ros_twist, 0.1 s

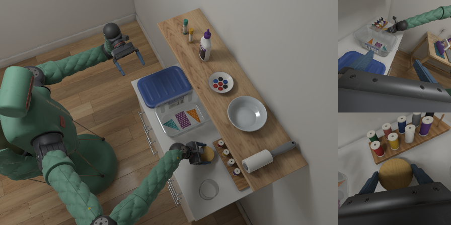R 797 -525 41, 72 -19 -67, -25 -97 0, 88. L 614 -22 299, 14 -88 -46, -97 -21 10, 110. Camera 486 -799 1402, 16 39 -91, 91 -42 -2

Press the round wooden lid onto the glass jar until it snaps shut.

right_twist: {linear: {x: -0.024, y: -0.051, z: 0.182}, angular: {x: 0.00, y: 0.00, z: 0.00}}
right_gripper: {position: 0.060}
left_twist: {linear: {x: -0.005, y: 0.003, z: 0.003}, angular: {x: 0.00, y: 0.00, z: 0.00}}
left_gripper: {position: 0.110}
